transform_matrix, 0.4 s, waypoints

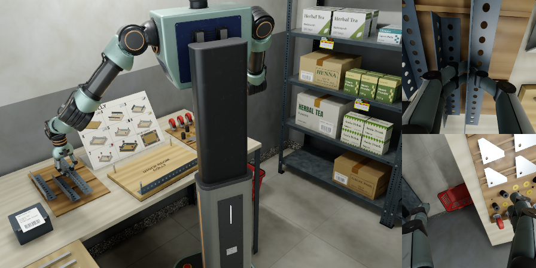R 514 -299 221, 0 0 -100, 0 100 0, 126, tips 0 -75 146, 12 74 147, -12 74 147. L 342 575 66, 0 0 -100, 33 -94 0, 0, tips 0 6 145, 12 -6 146, -12 -6 146. Base. Camera -1098 413 895, 84 -28 -46, -35 -94 -6
right matrix: -1.000 0.000 -0.003 0.514 0.000 1.000 -0.001 -0.299 0.003 -0.001 -1.000 0.221; gripper: 0.126; thumb: 0.000 -0.075 0.146; index: 0.012 0.074 0.147; middle: -0.012 0.074 0.147
left matrix: 0.944 0.330 0.001 0.342 0.330 -0.944 0.003 0.575 0.002 -0.003 -1.000 0.066; gripper: 0.000; thumb: 0.000 0.006 0.145; index: 0.012 -0.006 0.146; middle: -0.012 -0.006 0.146
base: 0.000 0.000 0.000

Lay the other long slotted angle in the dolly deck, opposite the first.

right matrix: -1.000 0.000 -0.002 0.513 0.000 1.000 -0.001 -0.300 0.002 -0.001 -1.000 0.221
left matrix: 0.967 0.254 0.004 0.249 0.254 -0.967 -0.002 0.493 0.004 0.003 -1.000 0.114; thumb: 0.000 -0.015 0.132; index: 0.012 0.010 0.137; middle: -0.012 0.011 0.137
